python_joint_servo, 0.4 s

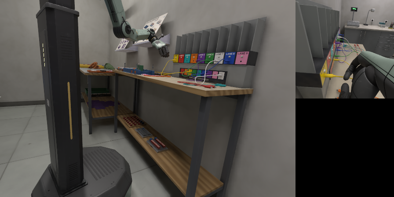R joints -13 24 80 -48 -107 130, 654 -46 1007, 43 -25 -87, -51 -86 0, 2, tips 20 40 128, 24 70 132, 8 53 80, -13 50 71. Torso joints 791. Base. Camera -311 -827 934, 69 69 -23, 72 -69 7
arm.servo_j([-0.235, 0.418, 1.396, -0.834, -1.871, 2.276])
arm.gripper.move(0.002)
arm.move_thumb(0.020, 0.040, 0.128)
arm.move_index(0.024, 0.070, 0.132)
arm.move_middle(0.008, 0.053, 0.080)
arm.move_ring(-0.013, 0.050, 0.071)
torso.move(0.791)
base.move(0.000, 0.000, 0.000)

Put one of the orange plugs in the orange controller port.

arm.servo_j([-0.263, 0.477, 1.096, -0.778, -1.824, 2.582])
arm.gripper.move(0.011)
arm.move_thumb(0.022, 0.035, 0.129)
arm.move_index(0.023, 0.078, 0.131)
arm.move_middle(0.007, 0.053, 0.089)
arm.move_ring(-0.013, 0.048, 0.078)
